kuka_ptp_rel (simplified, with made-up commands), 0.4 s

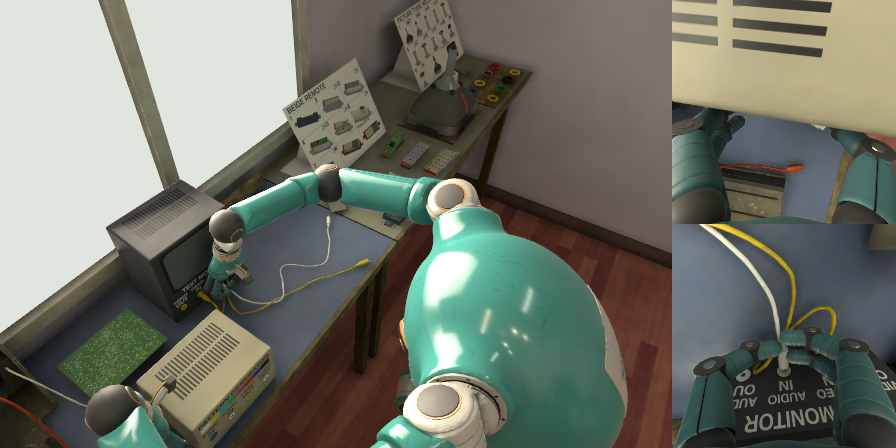R joints 99 45 -53 88 68 -96 -4, 606 -95 33, 17 1 -98, 43 90 9, 0, tips 0 -11 130, 12 4 129, -12 9 131. L joints 100 75 -63 88 -79 80 -165, 589 256 58, 4 -25 -97, -93 34 -13, 90, tips 0 54 145, 12 -53 147, -12 -53 147. Torso joints 321. Base. Camera 194 535 967, 15 -69 -71, -98 -21 0

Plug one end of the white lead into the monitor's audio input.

R: PTP_REL {A1 0.49, A2 -0.27, A3 -0.24, A4 -2.25, A5 -0.18, A6 0.37, A7 -2.32}
L: PTP_REL {A1 0.01, A2 -0.08, A3 -0.02, A4 -0.12, A5 -0.01, A6 0.02, A7 -0.04}
